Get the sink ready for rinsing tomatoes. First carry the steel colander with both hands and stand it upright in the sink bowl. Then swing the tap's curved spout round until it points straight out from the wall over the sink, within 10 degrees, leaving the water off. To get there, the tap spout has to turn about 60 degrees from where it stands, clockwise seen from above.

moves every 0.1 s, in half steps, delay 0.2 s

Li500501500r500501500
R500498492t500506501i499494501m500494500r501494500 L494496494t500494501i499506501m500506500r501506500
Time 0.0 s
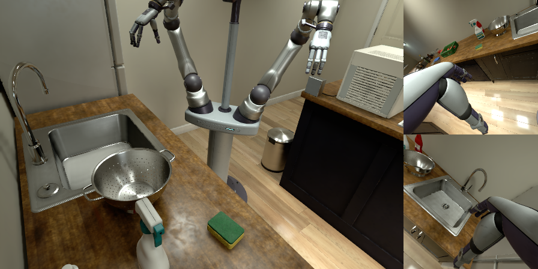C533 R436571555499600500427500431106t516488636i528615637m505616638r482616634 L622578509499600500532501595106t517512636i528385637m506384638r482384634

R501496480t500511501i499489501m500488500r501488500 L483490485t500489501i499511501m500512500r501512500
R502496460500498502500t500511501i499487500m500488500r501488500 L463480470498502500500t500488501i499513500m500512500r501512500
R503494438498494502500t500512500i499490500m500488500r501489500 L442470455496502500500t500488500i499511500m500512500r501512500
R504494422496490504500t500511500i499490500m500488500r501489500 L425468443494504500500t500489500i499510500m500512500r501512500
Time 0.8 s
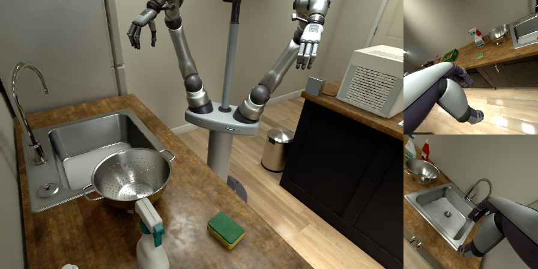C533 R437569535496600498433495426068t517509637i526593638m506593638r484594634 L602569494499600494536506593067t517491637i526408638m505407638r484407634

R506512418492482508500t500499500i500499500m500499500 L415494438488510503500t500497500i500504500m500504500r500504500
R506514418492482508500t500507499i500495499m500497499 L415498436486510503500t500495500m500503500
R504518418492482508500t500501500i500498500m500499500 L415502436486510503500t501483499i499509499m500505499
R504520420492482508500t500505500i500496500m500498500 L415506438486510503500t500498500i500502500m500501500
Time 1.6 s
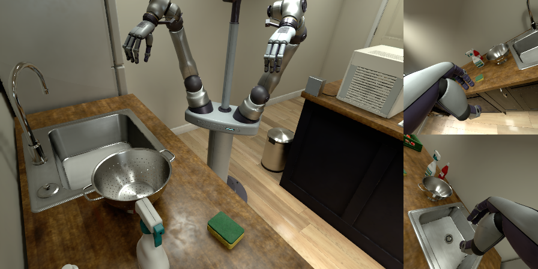C533 R439576498485598486458481411054t517517637i526586638m506587638r485589634 L564569466494597477550522584053t517482637i526413638m505412638r485412634

R506530422490482508500 L417526438488510503500
R506532422490482508500 L417530438488510503500
R504532422492482508500 L417532440486510503500
R504534422492480508500 L419536438486510503500
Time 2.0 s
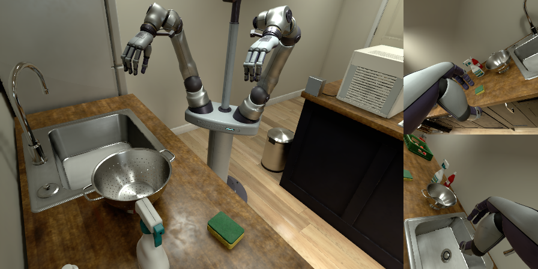C533 R440582480481596479472474408056t517515637i526587638m506588638r485589634 L545574452491595469555530578056t517485637i526412638m506412638r485412634

R503536426492482508500 L421536440486510503500
R504538424492482508500 L421540440488510503500
R505538426494482508500 L423542441488508503500
R503538428494482508500 L423546441486508503500
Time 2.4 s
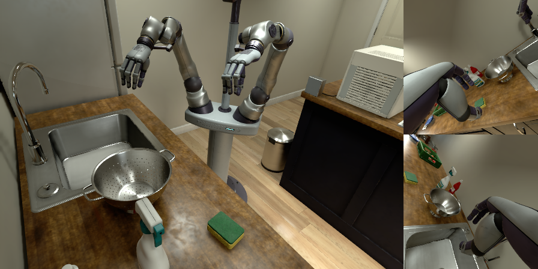C533 R440590463479593471487468406056t517515637i526587638m505588638r485589634 L527582438487591461561538570056t517485637i526412638m505412638r485412634

R503542426492482508500 L423548439486510503500
R503544426492482508500 L423550439488510501500
R503544428492482508500 L427552439486510501500
R501542432492482508500 L427554439486510503500
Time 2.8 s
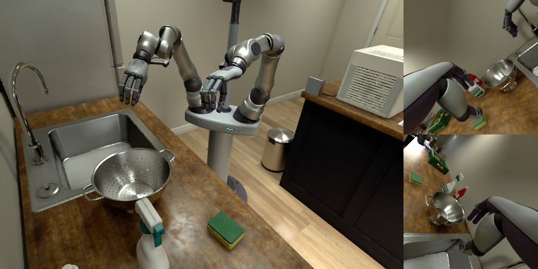C533 R441599446477591464503464407056t517515637i526587638m505588638r485589634 L510592425483587454565545562056t517485637i526412638m506412638r485412634

R501542436492484506500 L431558439488510503500
R501542438494486506500 L433558443488510503500
R501544438494486506500 L441556447490508502500
R499544440496488506500 L450550450494506502500
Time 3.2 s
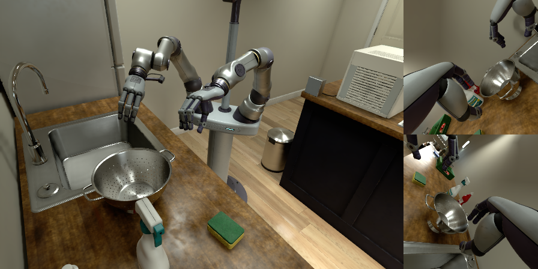C533 R441607433477588458515460409056t517515637i526587638m505588638r485589634 L496603414480583449568550554056t517485637i526412638m506412638r485412634

R498544446498492504500 L456546456496504500500
R500534458498496502500 L466536468
R499522474 L477524479
R499508488 L488510491
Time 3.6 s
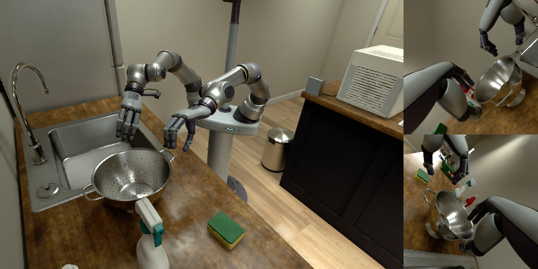C533 R441617418478586454525459412056t517515637i526587638m505588638r485589634 L484616402477580445570553548056t517485637i526412638m505412638r485412634

hold
hold
R500500500
hold
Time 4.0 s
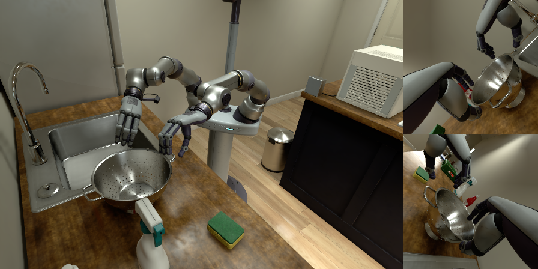C533 R441619416478585453525458412056t517515637i526587638m505588638r485589634 L482618400477580445570553548056t517485637i526412638m506412638r485412634

R500502500t500503500i500496500m500497500r500497500 L500502498t500497500i500503500m500503500r500504500
R496510498t500505500i500495500m500495500r500495500 L498508498500502500500t500495500i500505500m500505500r500505500
R490518494498500500500i500495500m500495500r500495500 L494520496498504500500m500505500r500505500
R488534491t500504500i499495500m500495500r500495500 L492532492496504500500t500496500i500505500m500505500r500505500
R492542490496500498500t500504500i499495500m500495500r500494500 L491542488496506500500t500496500i499505500m500505500r500505500
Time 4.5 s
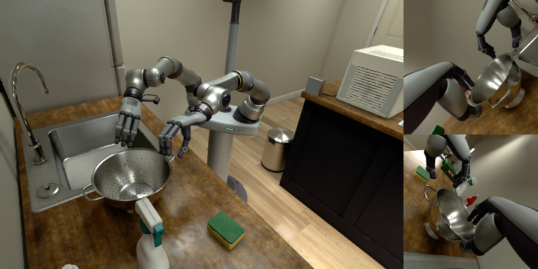C533 R441621416478585453525458413049t517518637i525584638m505584638r485585634 L481619400476580445570553547050t517482637i525416638m506416638r485415634

R494540490i499495500m500495500r500494500 L493538488496506502500t500496500i499505500m500505500r500505500
R494532492t500504500i499494500m500495500r501494500 L496532490t500496500i499505500m500505500r500505500
R496528492t500504500i499494500m500495500r501494500 L496528492t500496500i499506500m500505500r500505500
R498524494t500504500i499494500m500495500r501494500 L496520494t500496500i499506500m500505500r500505500
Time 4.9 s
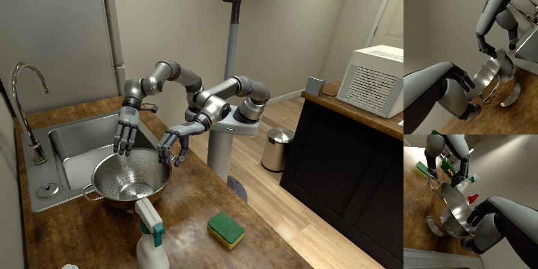C533 R439629413478584451524456414039t517523637i525578638m505578638r486578634 L480627398473578443572555543039t517477637i525422638m506422638r486421634

R500514496t500504500i499494500m500495500r501494500 L498512496t500496500i499506500m500505500r500505500
R500508498t500504500i499494500m500495500r500499500 L500508498t500496500i499506500m500505500r500505500
Rt500504500i499494500m500495500 L500502498t500495500i499506500m500505500r500505500
Rt499505500i499494500m500495500 Lt499495500i499506500m500505500r500505500
